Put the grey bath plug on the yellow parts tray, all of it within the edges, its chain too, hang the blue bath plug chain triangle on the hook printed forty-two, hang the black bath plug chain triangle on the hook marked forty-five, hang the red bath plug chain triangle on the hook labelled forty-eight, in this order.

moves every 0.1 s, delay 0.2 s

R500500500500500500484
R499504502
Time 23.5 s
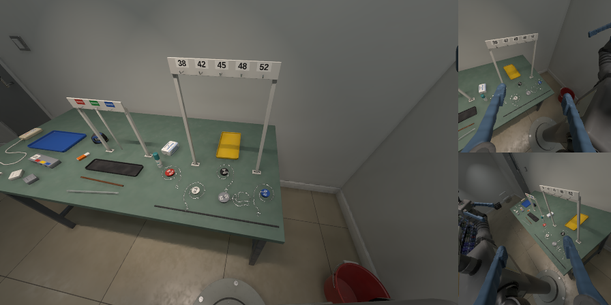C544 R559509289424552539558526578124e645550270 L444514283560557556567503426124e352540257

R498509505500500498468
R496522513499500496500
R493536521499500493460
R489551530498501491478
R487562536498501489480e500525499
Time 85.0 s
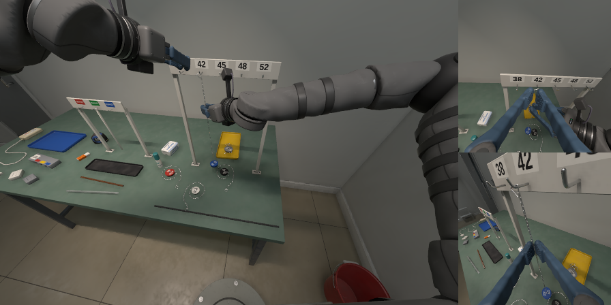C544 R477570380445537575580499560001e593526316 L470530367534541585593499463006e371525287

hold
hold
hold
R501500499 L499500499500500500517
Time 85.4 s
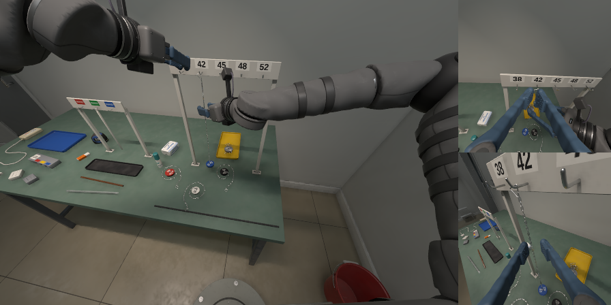C544 R478570380445538574580500560026e593525316 L470530367534541585593499463006e371525287

R502500497 L497501495
R505499494 L494503489500500500527
R509498488 L490508479
R514497482e518503493 L486515470499500501520
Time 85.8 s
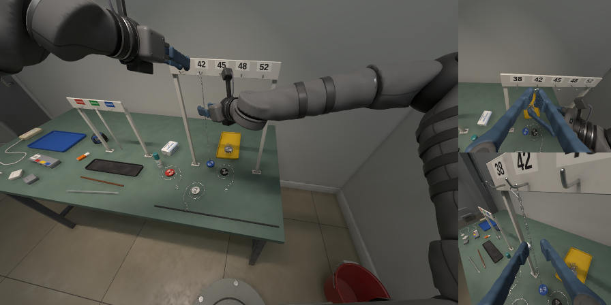C544 R478570380445538574580500560026e593525316 L470530367534541585593499463006e371526286

R519495476 L488528467496500502500
R525491472499500499500 L493541469493500503506
R530486471497500498500 L504557478489501504500
R534480470496500497500 L513568487486501506504e509506515
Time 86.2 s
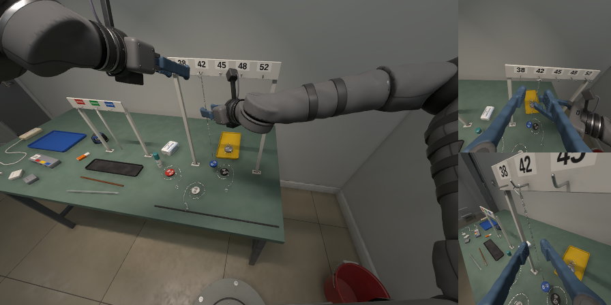C544 R482569375444538574580500560026e598526314 L466534359534541585593500463039e366528281

R538476470495500496500 L520576494483500506500e517505526
R540473470494499495500 L523580497483500507500e523505533
R541471470493499495500 L523581497483500507500
R541470470493500495500 L524581497483501507500
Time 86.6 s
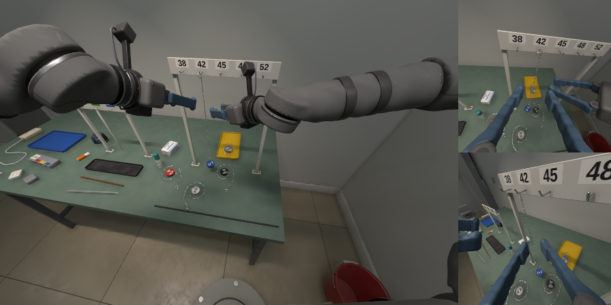C544 R492564365446541573580500560026e609521305 L469554353532554578593500462049e367531284

R541470470493500495500e533481452 L524581497484501507500
R541470470493500495500 L524581497484501507500
R541470470492500495500 L524581498485500506500
R541470471492500495500 L524580498486500506500e535527534
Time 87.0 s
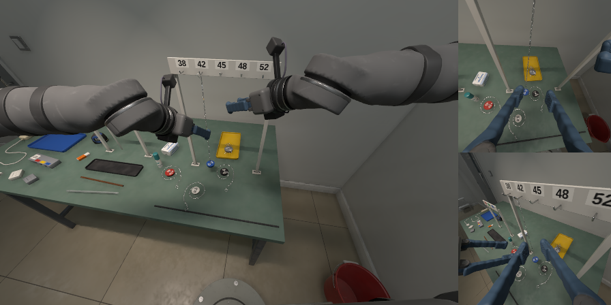C544 R506554356448549570580500560026e620514291 L476580353527570566592500462049e376535296

R538472473493499495500 L524580498487500505500e536529531
R534475476494499495500 L524580497488501505500
R525481481495499496500 L524580497488501505500
R517487487 L524579498489501505500
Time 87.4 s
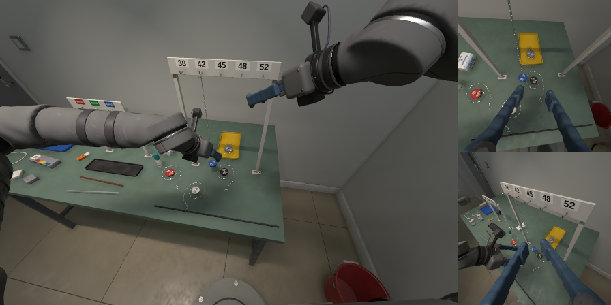C544 R519545346451557566580500560026e630512276 L484607352522582553592500462049e387544307

R510492493 L523573498491501504500
L520565498493501503500
L515549498495501502500
L510534499497500501500
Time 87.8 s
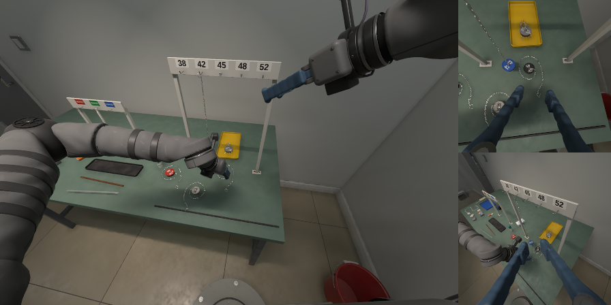C544 R526539341452561563580500561026e634513270 L492632351518589542592500461049e399556315

R500500500 L506519500
hold
hold
hold
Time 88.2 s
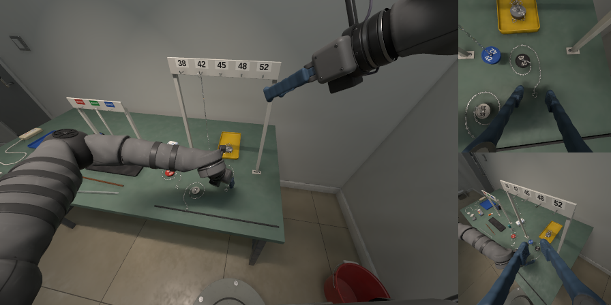C544 R526539341452562563580500561026e634513270 L496646351516591538592500461049e406564317

hold
hold
L501503502500500500460
L502506504500501500460
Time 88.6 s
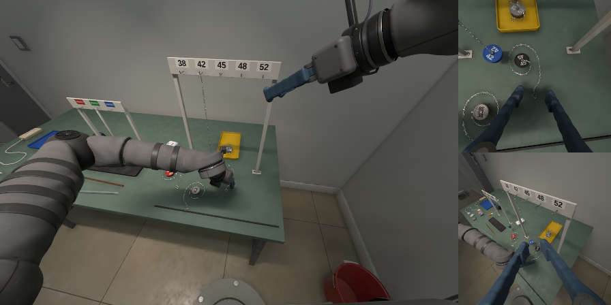C544 R526539341452562563580500561026e634513270 L496647351516591538592500461049e406565317

L504512509499501500460
L505517512
L505520513500501500474e510510502
L505520510
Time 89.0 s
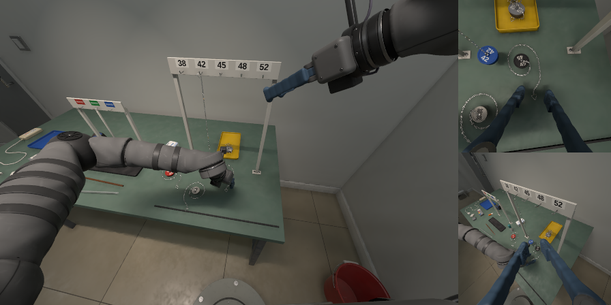C544 R526539341452562563580500561026e634513270 L497648352516591537592500460034e406566317

L503518506
L501515503500500500500
L500511501
L500509501
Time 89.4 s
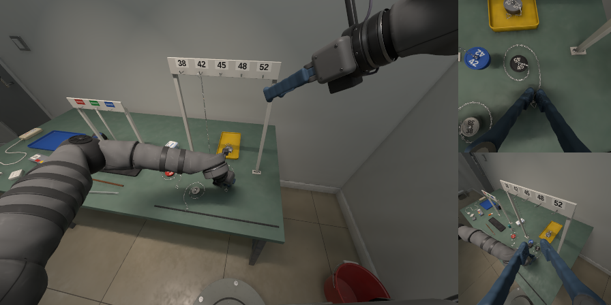C544 R526539341452562563580500561026e634513270 L499655356517591537591500459005e409569318

L500507500
L500505500
hold
L500503500500500500495
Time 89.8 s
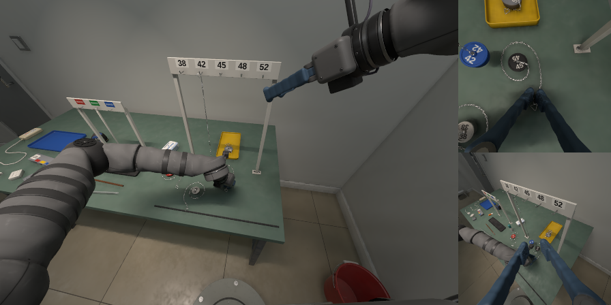C544 R526539341452562563580500561026e634513270 L499658356516591537591500459005e410572318

hold
hold
hold
hold
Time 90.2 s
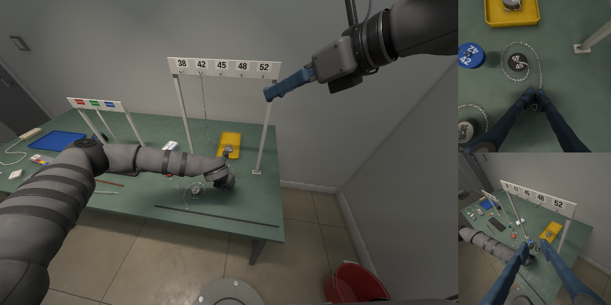C544 R526539341452562563580500561026e634513270 L499658356516591537591500459000e410572318

hold
hold
hold
hold
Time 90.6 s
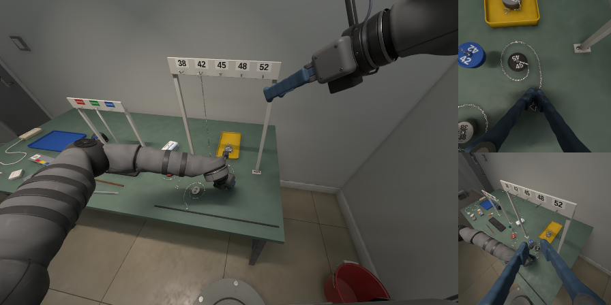C544 R526539341452562563580500561026e634513270 L499658356517591537591500459000e410572318

hold
hold
hold
hold
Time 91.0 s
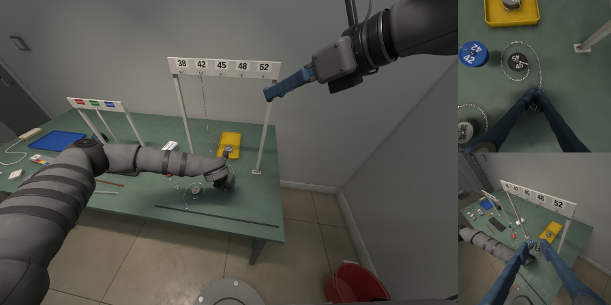C544 R526539341452562563580500561026e634513270 L499658356517591537591500459000e410572318

hold
hold
hold
hold
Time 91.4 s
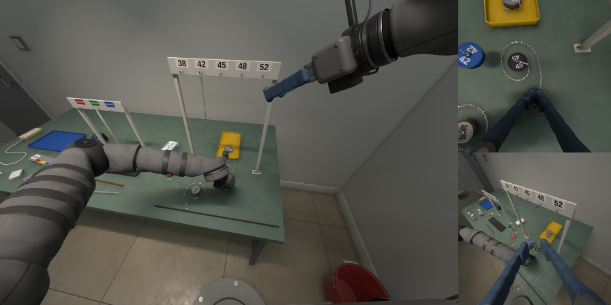C544 R526539341452562563580500561026e634513270 L499658356517591537591500459000e410572318

hold
hold
hold
hold
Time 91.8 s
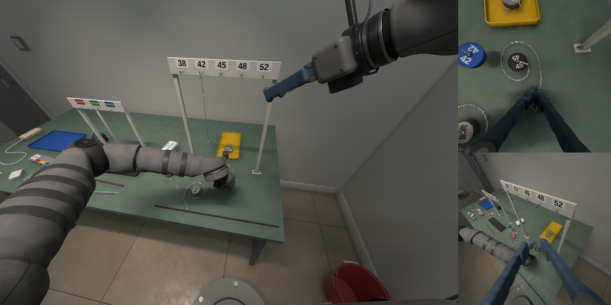C544 R526539341452562563580500561026e634513270 L499658356517591537591500459000e410572318

hold
hold
hold
hold
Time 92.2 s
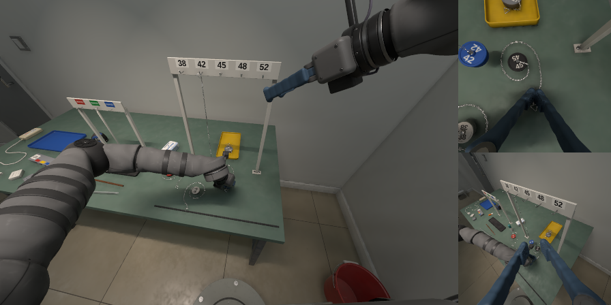C544 R526539341452562563580500561026e634513270 L499658356517591537591500459000e410572318

hold
hold
hold
hold
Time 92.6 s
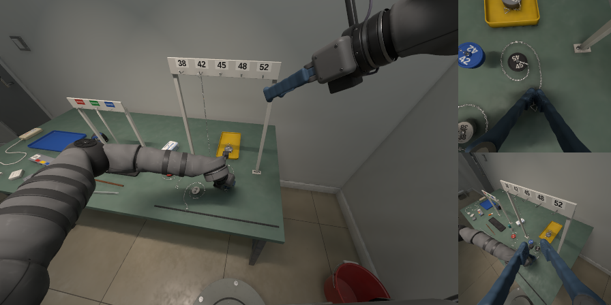C544 R526539341452562563580500561026e634513270 L499658356517591537591500459000e410572318

hold
hold
hold
hold
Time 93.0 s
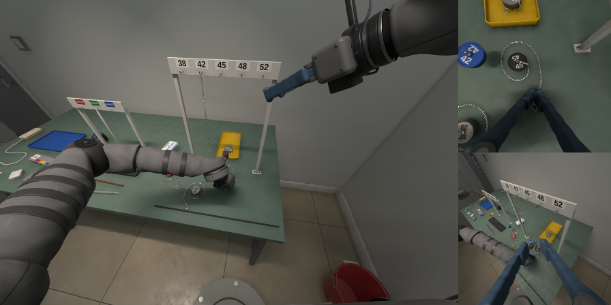C544 R526539341452562563580500561026e634513270 L499658356517591537591500459000e410572318

hold
hold
hold
hold
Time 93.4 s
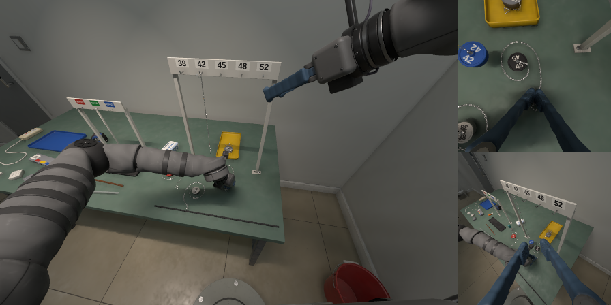C544 R526539341452562563580500561026e634513270 L499658356517591537591500459000e410572318

hold
hold
hold
L500500500
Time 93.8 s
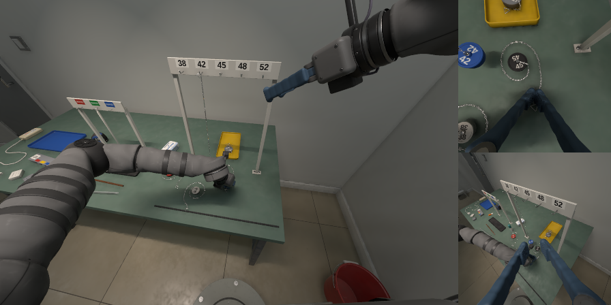C544 R526539341452562563580500561026e634513270 L499658356517591537591500459000e410572318

L500497500
L500491500
L500484500
L500474501501500500500
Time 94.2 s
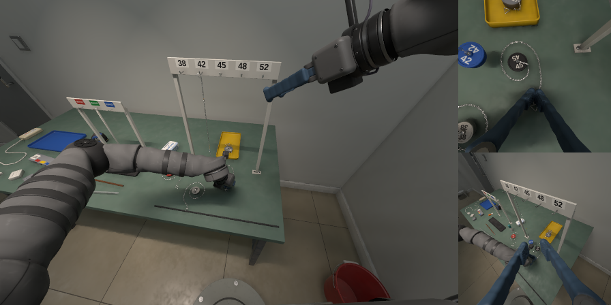C544 R526539341452562563580500561026e634513270 L499658356516591537591500459000e410572318

L499465502502500499500
L498453503504501498500
L497443504506501497500
L496433507508502496500
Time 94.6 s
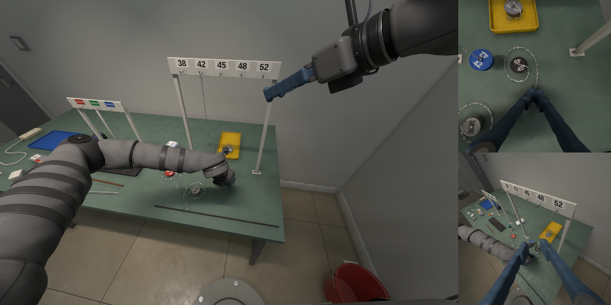C544 R526539341452562563580500561026e634513270 L499651356517591538591500459000e409568318

L496428507509502496500e481460493
L496424508509502496500e480458491
L496422508509502495500e481459490
L496421508510502495500
